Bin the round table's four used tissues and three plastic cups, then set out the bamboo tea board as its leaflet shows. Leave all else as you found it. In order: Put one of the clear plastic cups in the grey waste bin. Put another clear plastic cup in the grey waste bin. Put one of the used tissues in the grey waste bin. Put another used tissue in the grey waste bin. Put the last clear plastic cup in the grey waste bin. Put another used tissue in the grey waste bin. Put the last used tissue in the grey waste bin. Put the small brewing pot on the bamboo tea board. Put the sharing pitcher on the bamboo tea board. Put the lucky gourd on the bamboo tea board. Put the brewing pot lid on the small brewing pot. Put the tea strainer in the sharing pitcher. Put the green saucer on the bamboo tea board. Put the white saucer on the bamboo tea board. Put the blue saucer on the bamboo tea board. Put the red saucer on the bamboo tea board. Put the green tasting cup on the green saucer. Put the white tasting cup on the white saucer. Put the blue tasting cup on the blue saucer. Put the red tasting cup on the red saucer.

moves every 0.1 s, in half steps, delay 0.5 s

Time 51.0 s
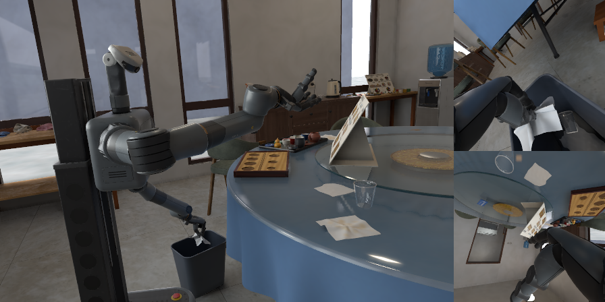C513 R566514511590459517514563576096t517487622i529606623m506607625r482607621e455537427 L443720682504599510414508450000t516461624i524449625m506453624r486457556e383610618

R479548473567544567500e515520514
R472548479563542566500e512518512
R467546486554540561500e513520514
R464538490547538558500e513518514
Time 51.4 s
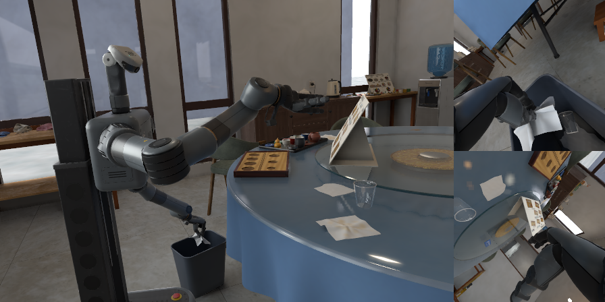C513 R567528503596519478518519596096t517487622i529606623m506607625r482607621e460543431 L443720682504599510414508450000t516461624i524449625m506453624r486457556e382611618

R460532495542534553500e510516512
R459526497537532548500e508516511
R461522497531530545500e508514511
R465518498526526540500e508508509
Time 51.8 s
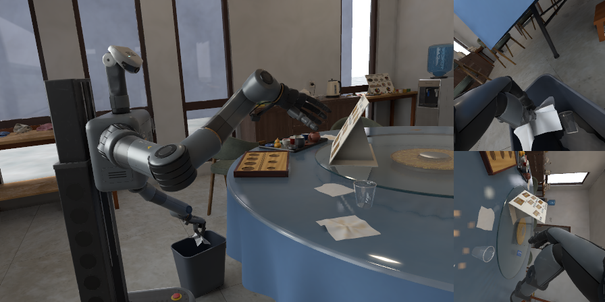C513 R560540498564572474547490588096t517487622i529606623m506607625r482607621e463548434 L443720682504599510414508450000t516461624i524449625m506453624r486457556e383610618

R470512502520520533500e505508507
R476508500515516528500e505508507
R480508500510514523500e505508507 L500500500
R484504499507510515500
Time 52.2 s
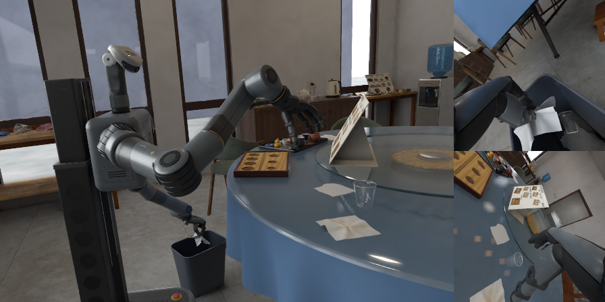C513 R550547497527595487571489569096t517487622i529606623m506607625r482607621e464551436 L443720682504599510414508450000t516461624i524449625m506453624r486457556e383610618

R490502500506506509500
hold
hold
hold
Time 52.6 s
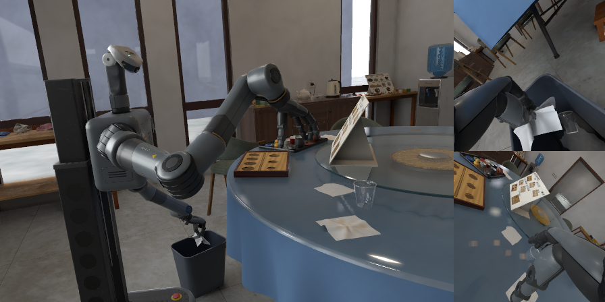C513 R544549498504600498581498558096t517487622i529606623m506607625r482607621e465553438 L443720682504599510414508450000t516461624i524449625m506453624r486457556e383610618

hold
hold
hold
Rr500495501
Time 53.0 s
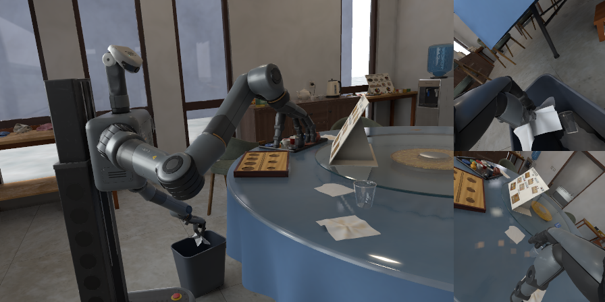C513 R542550498500600500583500556096t517487622i529606623m506607625r482607621e465553438 L443720682504599510414508450000t516461624i524449625m506453624r486457556e383610618

Rr502473499
Rr505441478
Rr504442453
Rr502467449
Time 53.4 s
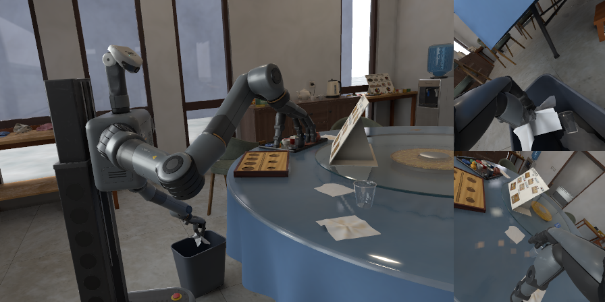C513 R542550498500600500583500556096t517487622i529606623m506607625r482607621e465553438 L443720682504599510414508450000t516461624i524449625m506453624r486457556e383610618

hold
Rr500499491
Rr500500497
R503506495500502502500t500504501i500496501m500496500 Lt507460478i498522489m500517488r500501501
